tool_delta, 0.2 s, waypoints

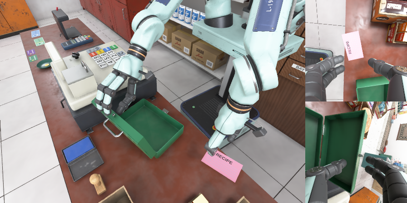R -149 407 371, -44 65 -61, -38 -76 -53, 54, tips 0 -39 177, 15 37 178, -15 37 178. L 195 514 294, -4 100 -3, -74 -5 -67, 65, tips 0 45 172, 15 -43 174, -15 -44 173. Camera 625, -4 72 69, 100 5 0

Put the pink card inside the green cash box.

R501499493500500500501t500500500i500500500m500500500 L506497517504501486501t500500500i500500500m500500500
